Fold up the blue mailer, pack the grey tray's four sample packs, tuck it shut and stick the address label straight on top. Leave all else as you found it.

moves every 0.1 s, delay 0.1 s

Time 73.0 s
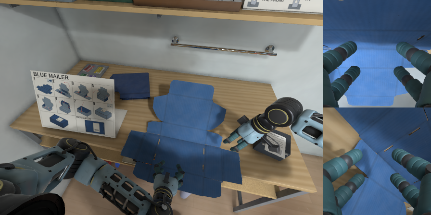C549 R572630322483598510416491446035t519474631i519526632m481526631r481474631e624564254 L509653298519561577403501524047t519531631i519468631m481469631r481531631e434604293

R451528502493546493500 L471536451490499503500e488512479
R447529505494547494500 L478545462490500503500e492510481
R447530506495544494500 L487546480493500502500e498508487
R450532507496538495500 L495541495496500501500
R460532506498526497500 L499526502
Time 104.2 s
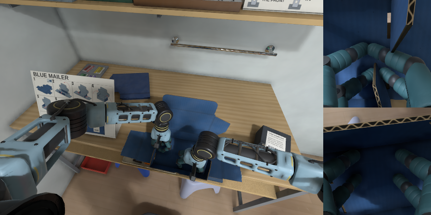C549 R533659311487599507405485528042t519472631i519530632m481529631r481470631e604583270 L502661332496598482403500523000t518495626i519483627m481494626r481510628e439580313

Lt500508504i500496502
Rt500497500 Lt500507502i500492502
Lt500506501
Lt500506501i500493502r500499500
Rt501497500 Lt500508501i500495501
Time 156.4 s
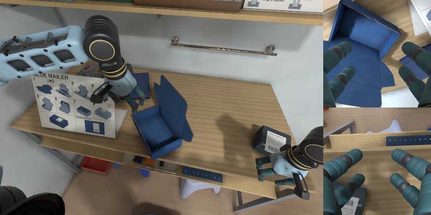C549 R596629291500600500403500523034t519475631i519525631m481526631r481475631e632550228 L477585335504598517416494554060t519538631i519462631m481462631r481538631e403541302

B501511493
B502518487
B503526482
B503533478
B504540473
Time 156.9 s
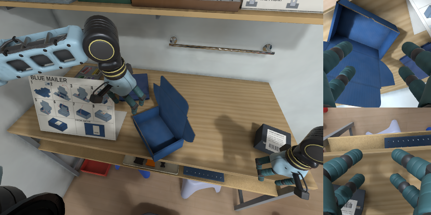C549 R595629292499600500403499523034t519475631i519525631m481526631r481475631e629550228 L476585335504598517416494554060t519538631i519462631m481462631r481538631e400541303

B505546469
B506552465
B507557461
B508561458
B508564456
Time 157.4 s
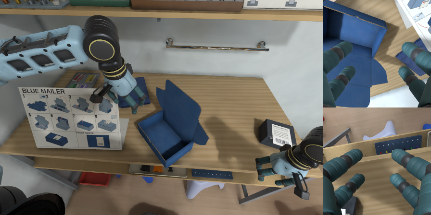C549 R596629292499600500403499523034t519475631i519525631m481526631r481475631e629550228 L477585335504598517416494554060t519538631i519462631m481462631r481538631e400541305

B508567455
B509568454
B509569453
B509569453
B509568453
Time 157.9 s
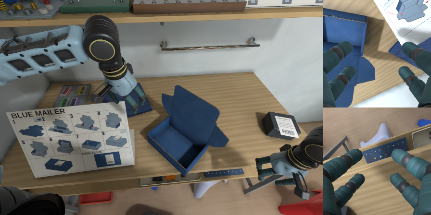C549 R596629292500600500403500523034t519475631i519525631m481526631r481475631e629550227 L477585335504598517416494554060t519538631i519462631m481462631r481538631e401541305

B508566455
B508563457
B507560459
B507556462
B506551466
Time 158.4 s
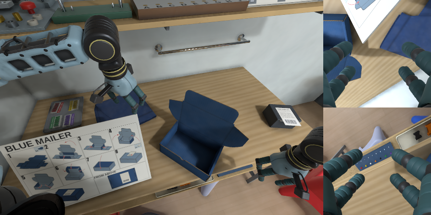C549 R596629292500600500403500523034t519475631i519525631m481526631r481475631e630550227 L477585335504598517416494554060t519538631i519462631m481462631r481538631e402541304

B505544470
B504538474
B503531478
B502524483
B502517489
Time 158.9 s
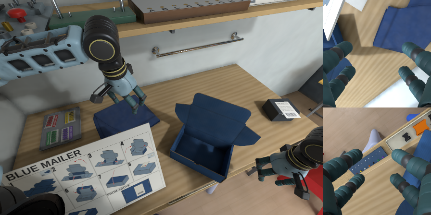C549 R596628291500600500403500523034t519475631i519525631m481526631r481475631e632550227 L477585335504598517416494554060t519538631i519462631m481462631r481538631e403541302

B501509494
hold
hold
hold
hold
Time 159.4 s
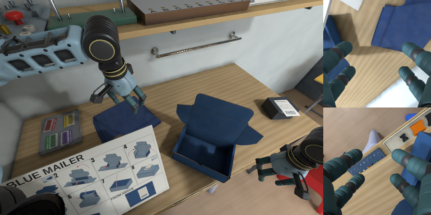C549 R596629291500600500403500523034t519475631i519525631m481526631r481475631e632550228 L477585335504598517416494554060t519538631i519462631m481462631r481538631e403541302

hold
hold
Le500495499
Le500487497
Le500477494
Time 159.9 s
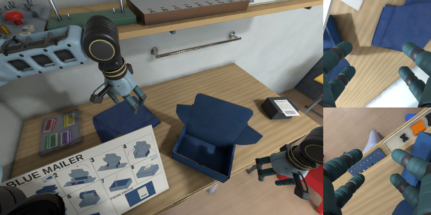C549 R596629291500600500403500523034t519475631i519525631m481526631r481475631e632550228 L477585335504598517416494554060t519538631i519462631m481462631r481538631e403539301

Le500472492
Le503471492
Le504470491
Le506469490
Le506473491
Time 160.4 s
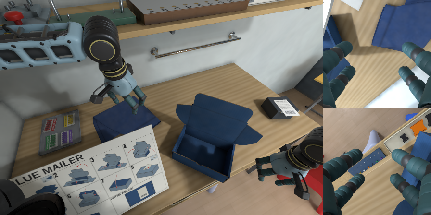C549 R596629291500600500403500523034t519475631i519525631m481526631r481475631e632550228 L477585335504598517416494554060t519538631i519462631m481462631r481538631e404526297

hold
hold
hold
L498503500
L490518504503498496500
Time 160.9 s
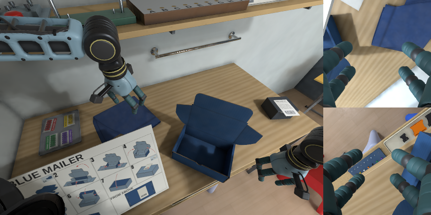C549 R596629291500600500403500523034t519475631i519525631m481526631r481475631e632550228 L477585335504598517416494554060t519538631i519462631m481462631r481538631e404522296

L480535509505496493500e475538493
L471548513505494492500e467547487
L466552514504494493500e472548485
L464554513503493495500e476541482
L463556511501492497500e483535484
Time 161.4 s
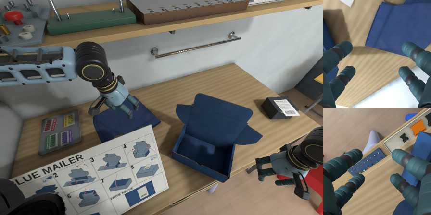C549 R596629291500600500403500523034t519475631i519525631m481526631r481475631e632550228 L468602340512597523412499548060t519538631i519462631m481462631r481538631e393540291

L461559509498491500500e487528487
L458561508495491503500e492523493
L454560506493490504500e496519496
L450555507492489504500
L445545510492487504500
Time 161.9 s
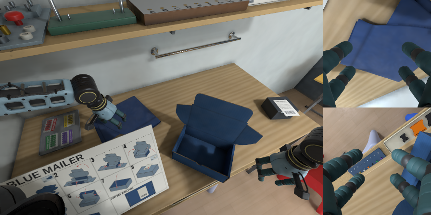C549 R596629292500600500403500523034t519475631i519525631m481526631r481475631e632550228 L449629344508598518407501536060t519538631i519462631m481462631r481538631e390550287

L440534514493484503500
L435525520494479502500
L431520523495475502500
L429516521495472501500
L428513515495471501500
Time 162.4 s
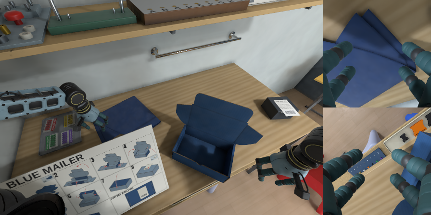C549 R596629292500600500403500523034t519475631i519525631m481526631r481475631e632550228 L421643352501600508400501507060t519538631i519462631m481462631r481538631e389553286

L430510502496472500500
L432508488496474500500
L434506474497476500500
L438504467497478500500
L458502474498485500500
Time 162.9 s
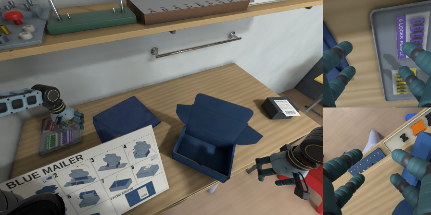C549 R596629291500600500403500523034t519475631i519525631m481526631r481475631e632550228 L391647348500600501406501467060t519538631i519462631m481462631r481538631e386554279

L479501487
hold
L501499500500500501500
hold
hold
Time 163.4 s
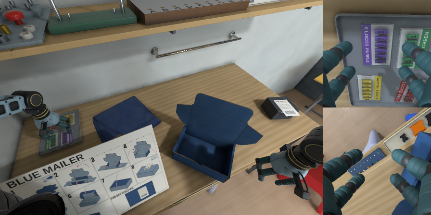C549 R596629292500600500403500523034t519475631i519525631m481526631r481475631e632550228 L383648343500600500410500457060t519538631i519462631m481462631r481538631e385555277

L499509503
L498519508500501500500
L498524508
L499522505
L499517500
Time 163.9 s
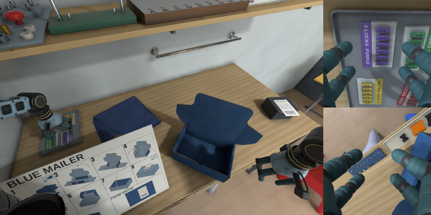C549 R596629292500600500403500523034t519475631i519525631m481526631r481475631e633550228 L382654346500600499409500458060t519538631i519462631m481462631r481538631e388556283

L500513498
L502507499
L503504500
L503505501
L502508500
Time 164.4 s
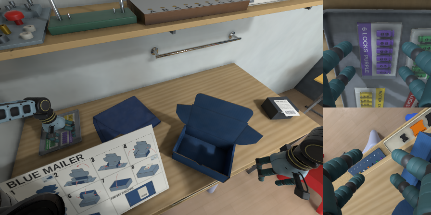C549 R596629292500600500403500523034t519475631i519525631m481526631r481475631e633550228 L383659346500600500409500458060t519538631i519462631m481462631r481538631e390558286

hold
hold
hold
hold
L499501498t500495500i500506500m500506500r500494500
L498500498i500510500m500510500r500489500
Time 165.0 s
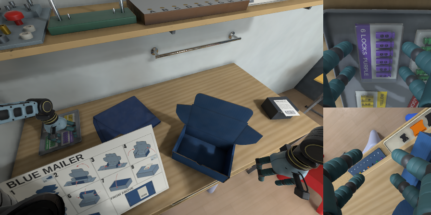C549 R596629292500600500403500523034t519475631i519525631m481526631r481475631e632550228 L383661347500600500409500458059t519538631i519462631m481462631r481538631e390559287

Lt500495500m500505500
Lt500495500i500501500m500501500r500499500
Li500505499m500506499r500495499
Lt500492499i500512498m500514498r500488498
Lt500489498i500519496m500520496r500482497
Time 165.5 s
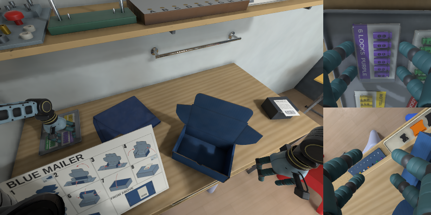C549 R596629292500600500403500523034t519475631i519525631m481526631r481475631e632550228 L382660346500600500409500458052t519533631i519465631m481466631r481534631e390559286

L499498499
L499488497m500518496
L500475497
L509466498501503500500
L522464504501508500500
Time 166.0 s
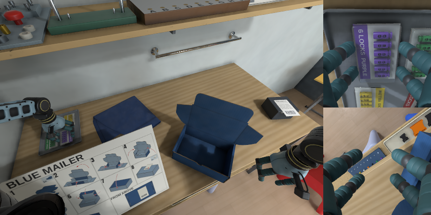C549 R596628291500600500403500523034t519475631i519525631m481526631r481475631e633550228 L383654346500600500409500459050t519533631i519467631m481468631r481533631e387556282

L542472516502515501500
L560481525503521501500
L571486522504525501500
L574486510504528500500
L575485493505530500500
